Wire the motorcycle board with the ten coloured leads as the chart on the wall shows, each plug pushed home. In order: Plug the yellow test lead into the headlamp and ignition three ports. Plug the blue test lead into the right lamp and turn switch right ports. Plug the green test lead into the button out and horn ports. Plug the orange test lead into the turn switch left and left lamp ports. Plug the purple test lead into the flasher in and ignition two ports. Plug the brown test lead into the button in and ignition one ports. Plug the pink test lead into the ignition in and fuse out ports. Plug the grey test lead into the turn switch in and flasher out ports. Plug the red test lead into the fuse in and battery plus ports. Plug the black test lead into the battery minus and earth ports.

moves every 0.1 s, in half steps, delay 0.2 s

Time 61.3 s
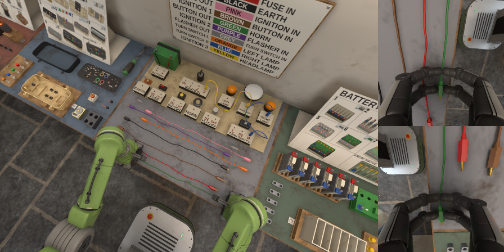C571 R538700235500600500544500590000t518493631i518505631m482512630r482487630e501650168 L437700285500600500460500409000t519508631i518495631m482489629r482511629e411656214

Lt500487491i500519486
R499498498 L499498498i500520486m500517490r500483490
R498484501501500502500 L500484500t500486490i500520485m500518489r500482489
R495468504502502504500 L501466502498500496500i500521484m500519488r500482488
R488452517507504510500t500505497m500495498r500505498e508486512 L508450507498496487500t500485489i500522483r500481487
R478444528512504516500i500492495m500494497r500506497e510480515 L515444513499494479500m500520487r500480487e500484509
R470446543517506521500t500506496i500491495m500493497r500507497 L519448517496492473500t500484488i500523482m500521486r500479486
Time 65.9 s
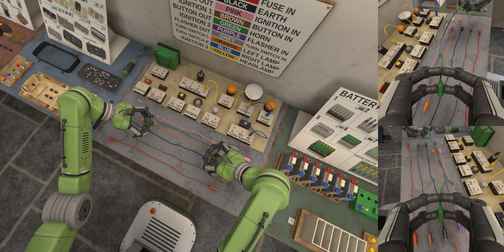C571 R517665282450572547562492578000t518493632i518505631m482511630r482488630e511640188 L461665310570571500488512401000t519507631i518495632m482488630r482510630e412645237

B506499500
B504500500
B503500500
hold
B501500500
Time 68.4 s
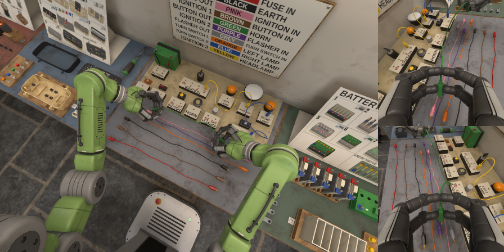C571 R524665297450572547562491578000t518493632i518505631m482511630r482488630e519640202 L468665325570571500488512401000t519507631i518495632m482488630r482510630e419645251

B507500500
B508500500
B509500500
B507500501
B505500501
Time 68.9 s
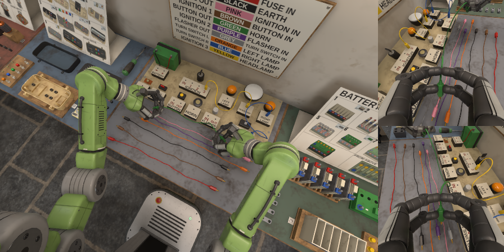C571 R526665299450572547562491578000t518493632i518505631m482511630r482488630e520640205 L469665327570571500488512401000t519507631i518495632m482488630r482510630e421645255

hold
R497496495
hold
hold
hold
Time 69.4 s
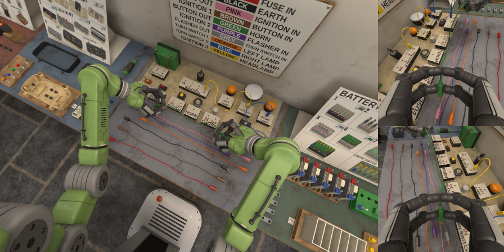C571 R526664301450572547561491578000t518494632i518505631m482511630r482488630e521640206 L470665328570571500488512401000t519507631i518495632m482488630r482510630e421645255

R494502510504502505500 L506502504499498494500
R485504520510504511500 L511504508498496486500
R474506534515504517500 L515506513498494477500
R466506545518506524500 L522506518497490470500
R462510551522508527500 L526508521497490466500
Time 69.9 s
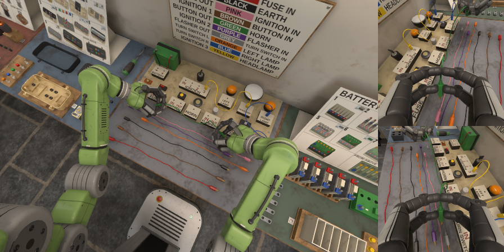C571 R524665304447568551563491577000t518494632i518505631m482511630r482488630e521642207 L472665330575566500490511401000t519507631i518495632m482488630r482510630e421647256

R462510554522508527500 L526508521497490466500
R462510554522508527500 L526508521496488464500
R462508554522510527500 L526508521496488464500
R462510554524510526500 L526508521496488464500
R462508554525508528500 L526508521497488466500
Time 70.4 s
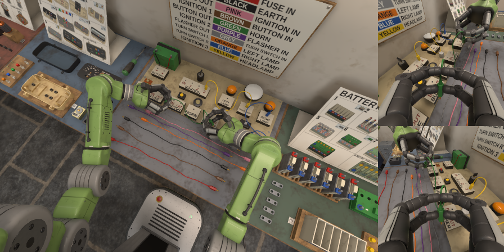C571 R514667319437544564569494572000t518494632i518505631m482511630r482488630e520648209 L479667336591542506502509400000t519507631i518494632m482488630r482510630e420652256

R461508552523508529500 L526506521497488466500
R461508552522508527500 L527510520497490466500
R465520548520508524500 L525518519496490469500
R472530538517508521500 L519528516497492475500
R484538521511506513500 L510536506498494486500
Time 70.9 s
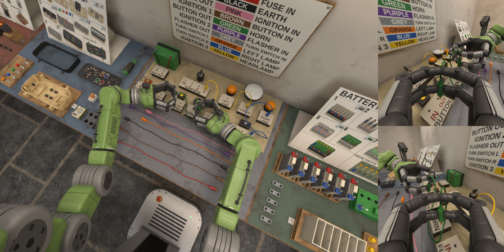C571 R504669334435515574575498566000t518494632i518505631m482511630r482488630e519653215 L486669343598513513513503401000t519507630i518494632m482488630r482510630e421656257

R493536508 L504536500499496494500
R496526500 L503524496
R497512499 L505512497
R499504498
R499502498 L504502498
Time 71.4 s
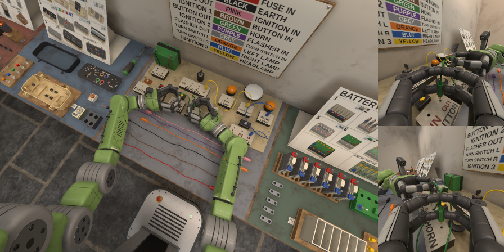C571 R500677338436506577577500564000t518493632i518505631m482511630r482488630e518655218 L488676345599503517517500401000t519507630i518494632m482488630r482510630e422658258

hold
L501500497
R499498498
hold
hold
hold
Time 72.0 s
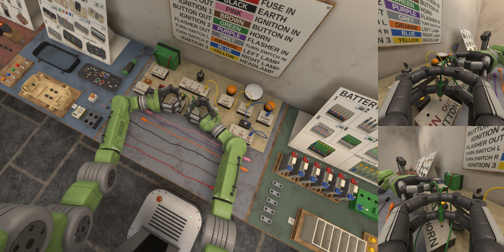C571 R500677339436506577577500564000t518493632i518505631m482511630r482488630e518655218 L489677345598504517517500401000t519507630i518494632m482488630r482510630e422658259

hold
hold
L499496498
hold
Ri500474478
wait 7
R501500497 L501500497
R504504498 L504504498
R504506498 L504506498
R501508497 L501506497
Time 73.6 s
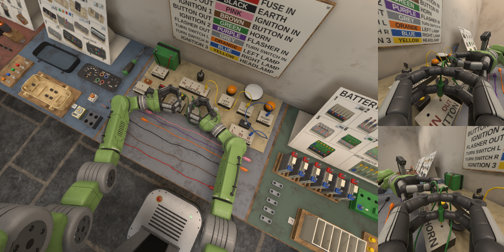C571 R500678339436506577577500564000t518494631i518505631m482511630r482488630e519655219 L489677345598504517517500401000t519507630i518494632m482488630r482510630e422658259

R501508497 L500508496
R500506496501500502500 L498508496
R500504496
R501504497 L499504498
hold
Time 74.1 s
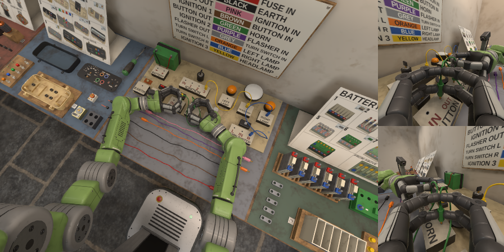C571 R501680338436505577577500564000t518494631i518505631m482511630r482488630e519655219 L489679345599504517517500401000t519507630i518494632m482489630r482510630e422658259

hold
R502508495 L498506496
R502512495 L498512496
R502518495r500525482 L497518495
R502522495 L497522495
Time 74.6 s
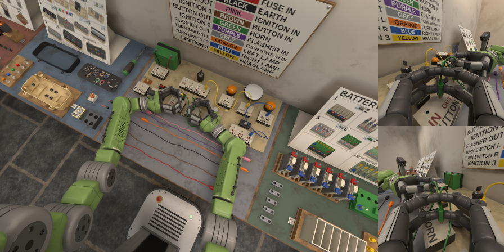C571 R501681338436504577577500564000t518494631i518505631m482511630r482488630e519656219 L489680344599503517517500401000t519507630i518494632m482488630r482510630e422658259

R501526493 L497524495
R501528493 L498526496
R500528496 L498524496
R500522496 L498520496
hold
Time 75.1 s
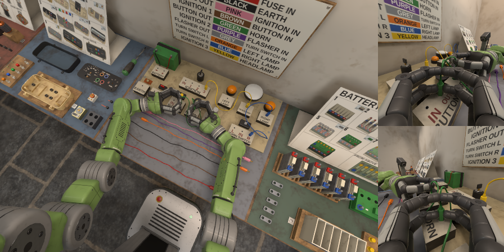C571 R501682338436504577577499564000t518494631i518505631m482511631r482488630e519656220 L489682344599503517517501401000t519507630i518494632m482488630r482510630e422658260

hold
R501510497498500501500t500515487i500477481m500478484r500522484 L499510498498500501500t499485489i500524479m500522484r500479484
R501502497500500500500t500505494i500490491m500489492r500511492 L501502497500500500500t499496494i500511489m500511492r500490492
R501500497t500492498i500508497m500503498r500498498 L501500497t500508499i500493497m500498499r500503499
Rt500488499i500514499m500508500r500493500 Lt500512501i500487499m500493501r500509501
Rt500487501i500516500m500510501r500492501 Lt500513502i500485499m500491501r500509501
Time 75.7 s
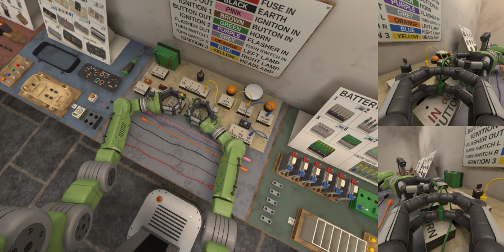C571 R501682338436504577577499564000t518492630i518506630m482511630r482488630e519656220 L489682345598503517517501401000t518508628i518494631m482489629r482511629e422658260

R502494495i500511502 L496496497t500508501i500489501m500491501r500508501
R510486484t500498501i500504501m500503501r500497501 L482486495t500502500i500496500m500496500r500503500
R521480470t500501500 L464478490m500499500
R535476452497498495500i500499500m500499500 L449474487503502505500m500501500r500499500
R544474443493498490500 L446476484504506513500
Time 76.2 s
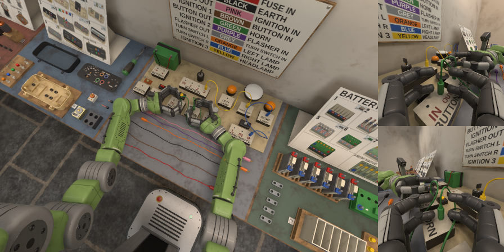C571 R503681336436504577577499564024t518480631i518520631m482520631r482481631e519657216 L486681344598503517517501401023t518520630i518480630m482479630r482520630e421658258

R542484444487496482500 L457486485505508524500m500501500
R537496451482494476500 L471496485507510532500
R535500457480492472500 L478502486506510535500
R535502457478492473500 L479502488506510535500
R534502455477492471500 L478502486506510535500
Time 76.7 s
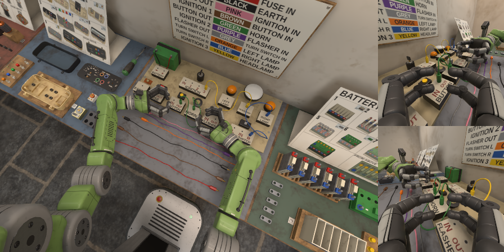C571 R512678323436521574575495566022t518481631i518519631m482519631r482481631e519655207 L475678340597521512511508401022t518519630i518481630m482481630r482519630e418656256

R534502455479492470500 L477502484507512537500
R534504455479492470500 L477504484507512537500
R534504455477492471500 L480506485507510537500
R534508455477494471500 L480508485507510537500
R532510456476494469500 L480510485507512537500
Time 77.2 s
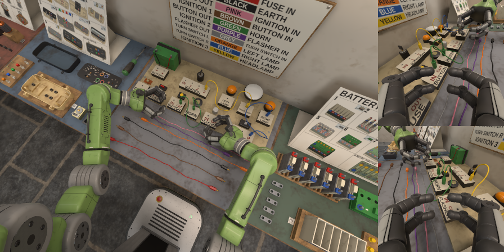C571 R521680312441550563568489572022t518481631i518519631m482519631r482481631e520651205 L469680337586550506498515401022t518519630i518481630m482481630r482519630e418653256

R532512456476492469500 L480512485506512535500
R532512456477492471500 L480512485506510535500
R532514456477492471500 L479512484507510537500
R531514454477492471500 L479512484507510537500
R531516454477492471500 L479512484506510535500
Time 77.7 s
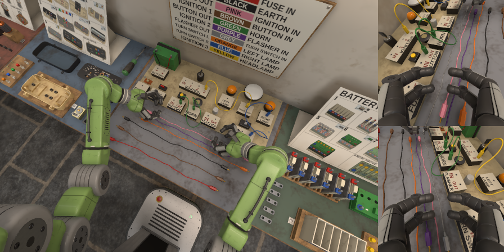C571 R531684299456577546560487579022t518481631i518519631m482519631r482481631e520648204 L462685333564577502483517403022t518519630i518481630m482481630r482519630e420651256

R530516457479494470500 L479514484506510535500
R530514457479494470500 L481514484507510537500
R530514457477492471500 L481514484507510537500
R532516456477492471500 L479514484507510537500
R530516457477494471500 L479514484506510535500
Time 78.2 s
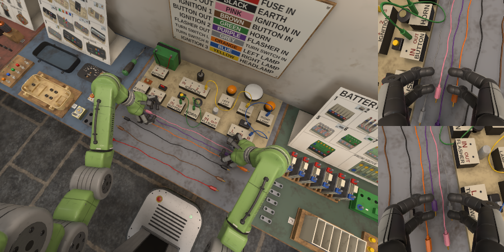C571 R539688288474592530553488584022t518481631i518519631m482519631r482481631e519646203 L457688330540592502470515406022t518519630i518481630m482481630r482519630e423650254

R530516457479494470500 L479514484506510535500
R528516458479494470500 L481514483506510535500
R523512465482494477500 L484510485505508529500
R515506475488496484500 L489508490503506521500
R509504487493498490500 L495504494503504510500
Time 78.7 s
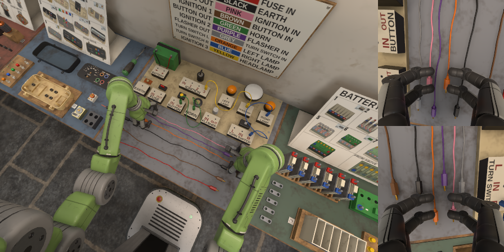C571 R548693277497599511545491589022t518481631i518519631m482519631r482481631e517647202 L451693326510599505458509410022t518519630i518481630m482481630r482519630e426651251

hold
hold
R499498498 L499498498
L499500498
R500504496 L498504496503500501500
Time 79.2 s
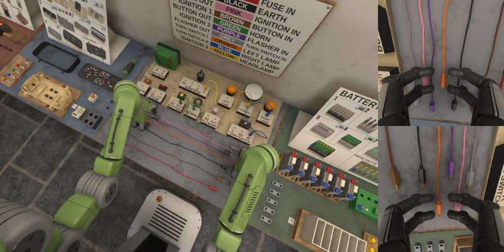C571 R550694275503600507544493590022t518481631i518519631m482519631r482481631e516647202 L449693325504600507455507411022t518519630i518481630m482481630r482519630e426652250

R499512494500502500500 L499512494
R499522494 L501520493504500498500
R499526494500502500500 L499526494504500498500
R500524496 L498524496
R501518497 L499516498502500499500
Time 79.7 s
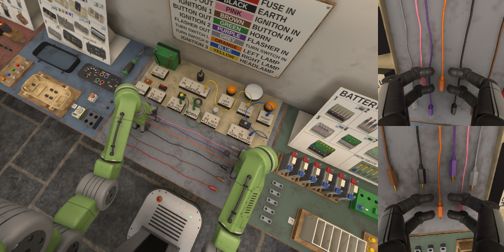C571 R550698274503600506545493589022t518481631i518519631m482519631r482481631e516649201 L449698324504600509455509411022t518519630i518481630m482481630r482519630e425654247

L500508500
hold
L501500497
hold
hold
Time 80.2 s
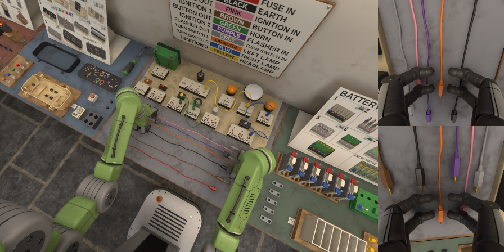C571 R550700274503600507545492589022t518481631i518519631m482519630r482481631e516649201 L449700324504599509456510411022t518519630i518481630m482481630r482519630e425655247

hold
Rt500504500i500495500m500496500r500505500 Lt500495500i500505500m500505500r500495500
hold
Rt500504500i500495500m500496500r500505500
Rt500503500i500495500m500496501r500505500 Lt500497500i500505500m500504500r500495500
R499500498t500503500i500495500m500496500r500505500 Li500505500m500504500r500495500
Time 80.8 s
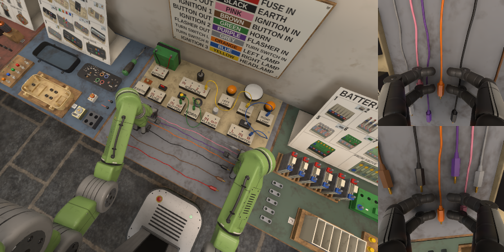C571 R550700274503600507545492589015t518484630i518515631m482515630r482484631e516650201 L449700324504599510456511411014t518515630i518484630m482484630r482515630e425655247

Rt500503500i500495500m500495500r500505500 Lt500497500m500504500
Rt500503500i500495500m500500499r500499500 Lt500497500i500505500m500499500r500501500
Rt500504500i500495500r500499500 Lt500496500i500505500m500499500r500501500
Rt500504500i500495500m500500499 Lt500496500
Rt500504500i500495500 Lt500496500i500505500
